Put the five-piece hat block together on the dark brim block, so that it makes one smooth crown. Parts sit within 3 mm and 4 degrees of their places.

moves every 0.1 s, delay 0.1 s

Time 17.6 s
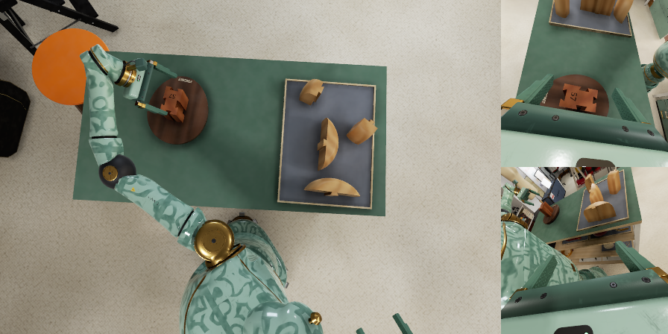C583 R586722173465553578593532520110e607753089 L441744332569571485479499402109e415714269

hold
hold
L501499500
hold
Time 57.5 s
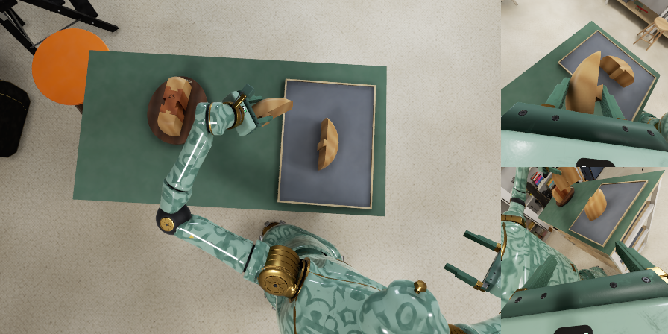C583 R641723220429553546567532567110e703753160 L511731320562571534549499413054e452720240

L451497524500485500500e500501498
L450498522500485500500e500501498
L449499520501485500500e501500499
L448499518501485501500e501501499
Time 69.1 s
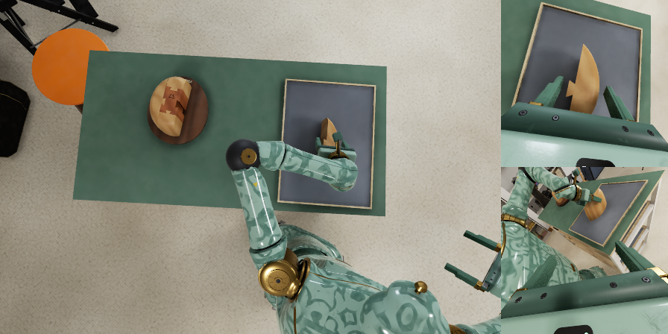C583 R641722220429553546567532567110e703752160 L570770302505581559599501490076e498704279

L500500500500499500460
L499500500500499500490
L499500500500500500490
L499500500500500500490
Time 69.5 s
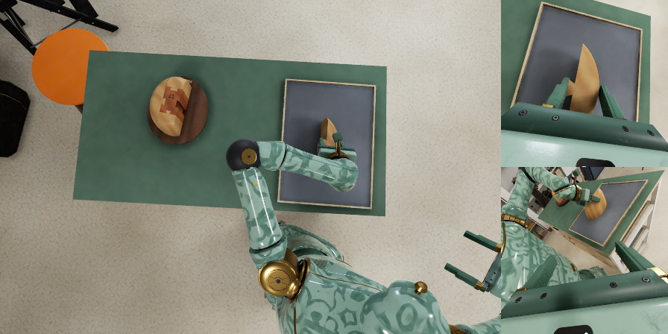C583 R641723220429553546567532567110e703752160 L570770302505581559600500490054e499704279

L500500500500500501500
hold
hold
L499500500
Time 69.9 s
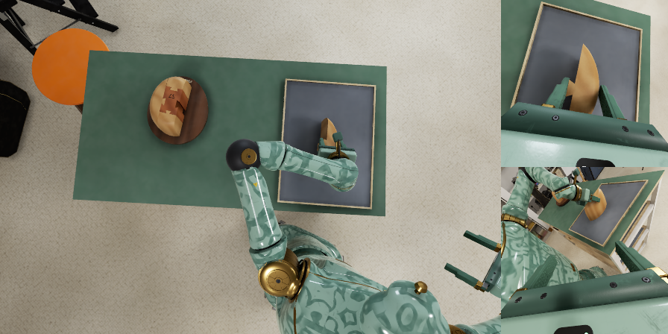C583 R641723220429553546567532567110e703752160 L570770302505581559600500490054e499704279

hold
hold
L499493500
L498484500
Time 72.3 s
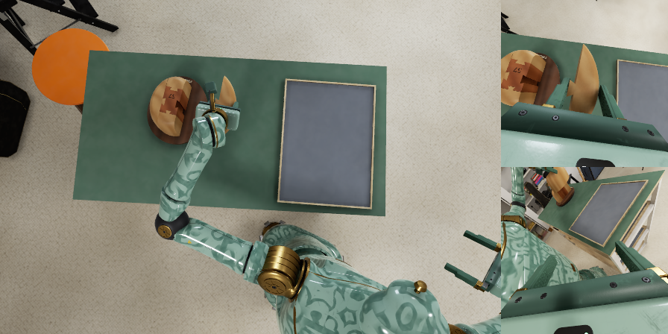C583 R641722220429553546567532567110e703753160 L482731323511581557598500481054e450724236

L448499513
L449500512501501501500
L457500510
L465502507
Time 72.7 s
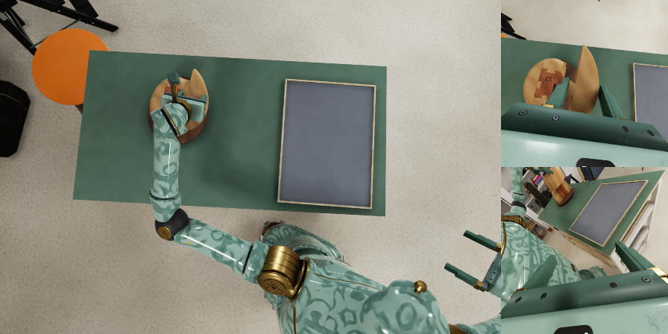C583 R641722220429553546567532567110e703752160 L459732329512581557598500479054e450725235

L476501505
L486501503
L494500501
L499499500500501500500
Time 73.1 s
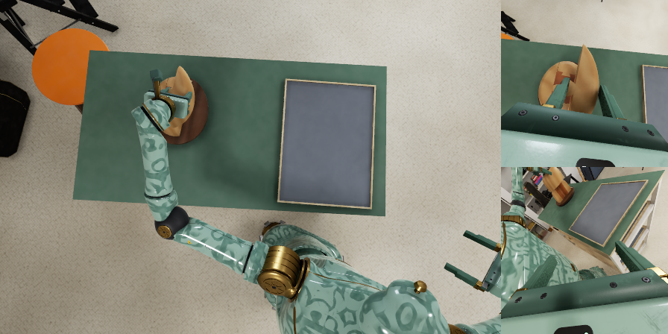C583 R641722220429553546567532567110e703752160 L450733331512581557598500479054e450723236

L500498499
hold
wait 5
L501498498
hold
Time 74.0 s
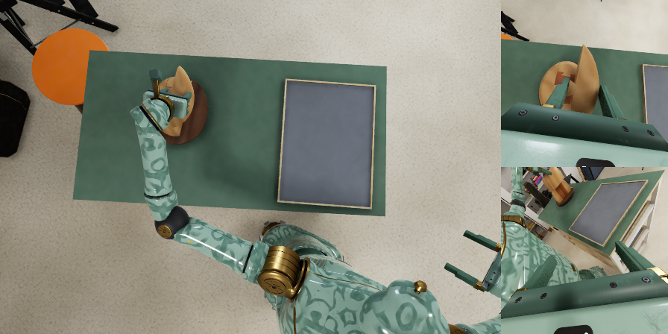C583 R641722220429553546567532567110e703752160 L450734331512581557598500478054e450723236

hold
hold
L500500500501500499500
L500502500500500498500
L500505499499500497500
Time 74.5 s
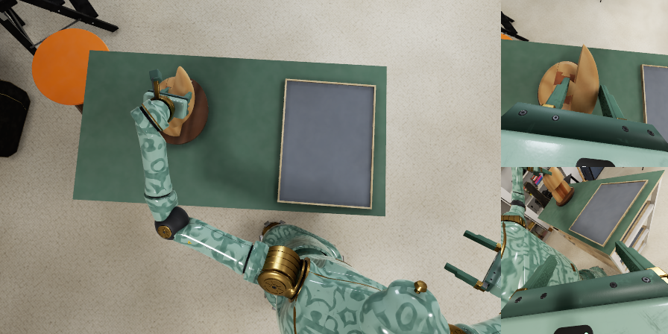C583 R641723220429553546567532567110e703752160 L450734331513581557598499479054e450723236

L500506499499500497500
L499507499
L499506499
L500506499
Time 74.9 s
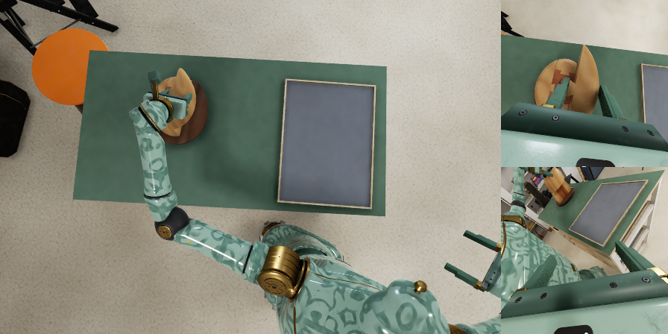C583 R641722220429553546567532567110e703752160 L450738331516581556598496479054e450724235

L500505499e501506500
L500502499
L500499499500500499500
hold
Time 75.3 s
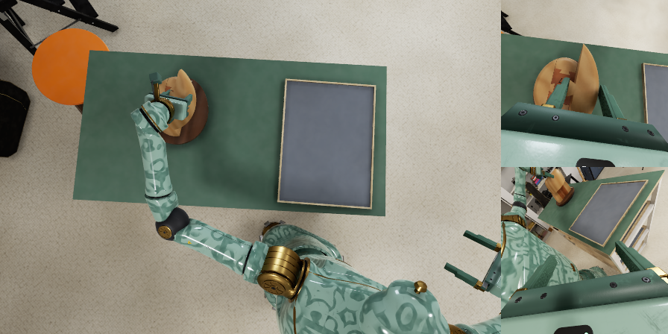C583 R641722220429553546567532567110e703752160 L450740331516581556598496478054e450726235

hold
hold
L500505499
L500512499
L500520499
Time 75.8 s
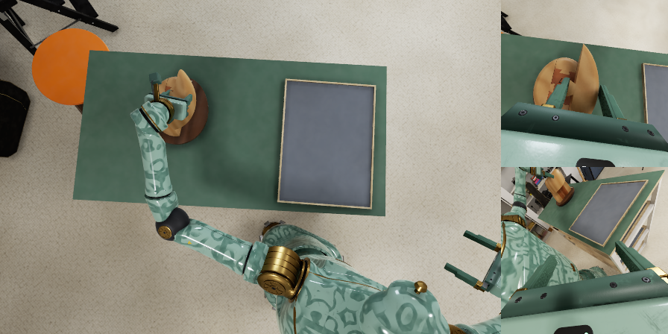C583 R641723220429553546567532567110e703752160 L450741331516581556598496478054e450726235

L500524499
L500526499
L500523499
L500516498
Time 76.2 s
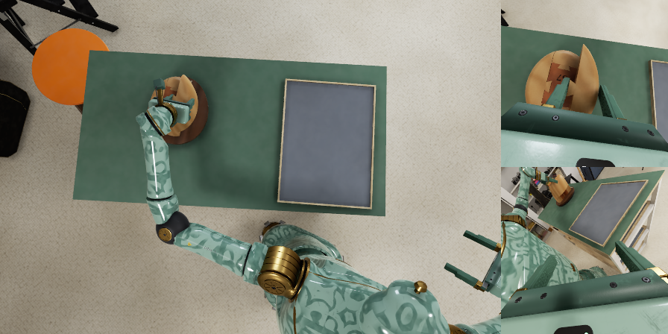C583 R641722220429553546567532567110e703752160 L450752331516581556598495478054e449730232

L501509498
L501503499
hold
hold
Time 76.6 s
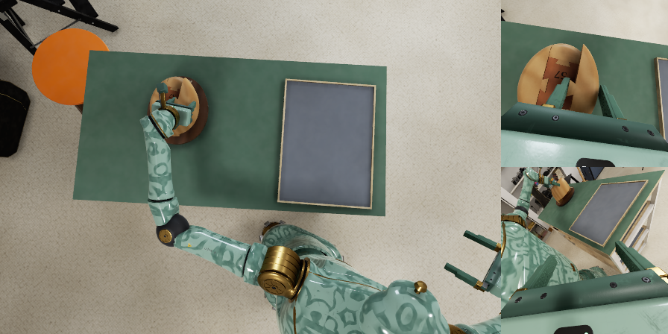C583 R641722220429553546567532567110e703752160 L450757331516581557598496478054e449732230

L500501499499499500522
hold
hold
L499501500500500499500
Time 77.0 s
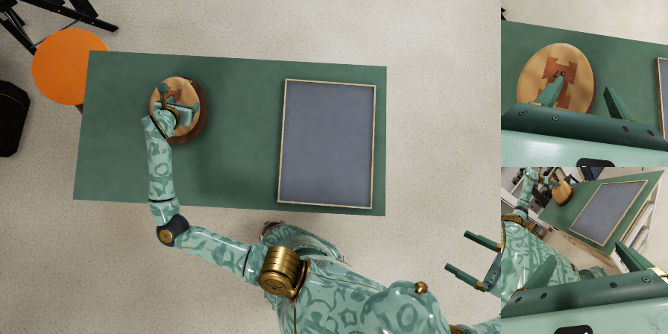C583 R641723220429553546567532567110e703752160 L450757331515581556598496479076e449731230

hold
hold
hold
hold
L499495500
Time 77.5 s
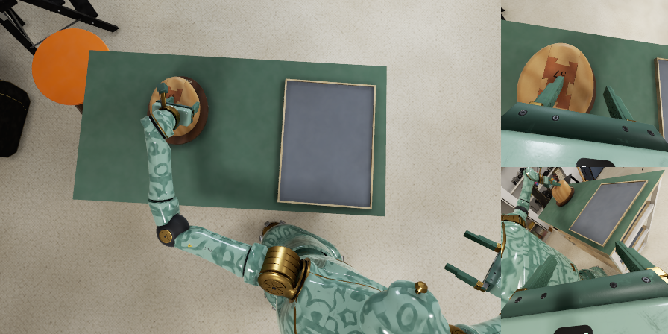C583 R641723220429553546567532567110e703752160 L450757331516581556598496479075e449732230

L499488499e501499503
L499479496e501499504
L498474490
L494474477
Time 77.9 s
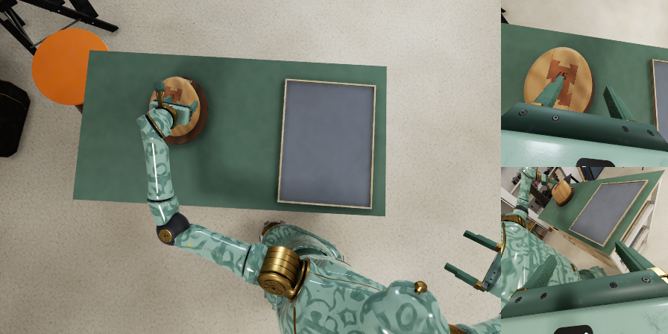C583 R641723220429553546567532567110e703752160 L449750330516581556598495479076e449731231

L489477464
L487481458
L488484457e496510476
L490488463e497507480
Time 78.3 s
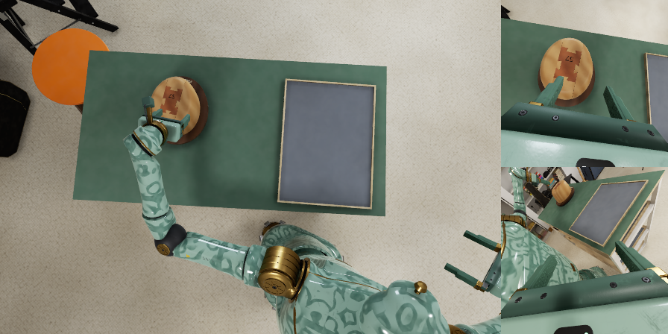C583 R641722220429553546567532567110e703752160 L445741314516581557598495479076e447734224

L491490471e498504484
L494493479
L496496487
L498498494
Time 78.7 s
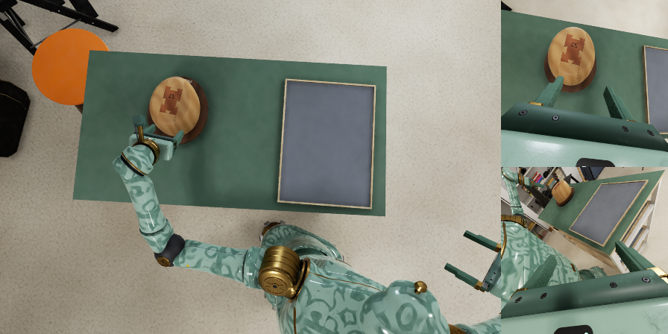C583 R641722220429553546567532567110e703752160 L442737303516581557598495479076e446736216

hold
hold
L500500500
hold
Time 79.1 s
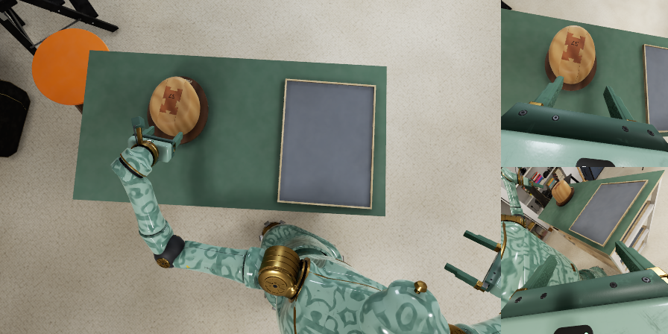C583 R641722220429553546567532567110e703752160 L441737302516581556598495479076e446736215

hold
hold
hold
hold
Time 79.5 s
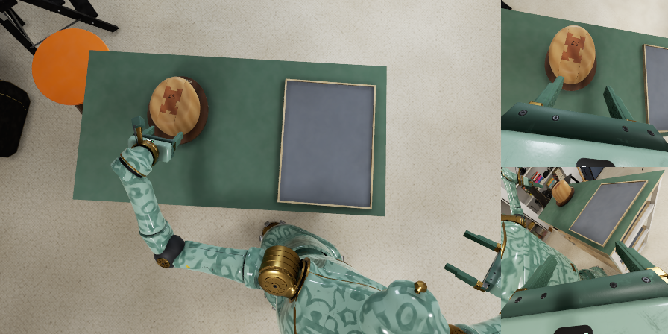C583 R641722220429553546567532567110e703752160 L441737302516581556598495479076e446736215

done
